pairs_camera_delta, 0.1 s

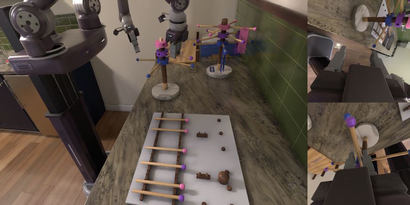R 98 -223 788, 3 64 77, -59 63 -50, 23. L -103 -329 1030, 35 91 -24, -6 -23 -97, 66. Base. Camera 508, -11 -82 -57

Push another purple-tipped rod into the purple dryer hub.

R: position x=+0 y=+0 z=+0 rotation rx=+0.2 ry=+0.1 rz=+0.1 | L: position x=+0 y=+0 z=+0 | base forward=+0 left=+0 turn_left=+0.0
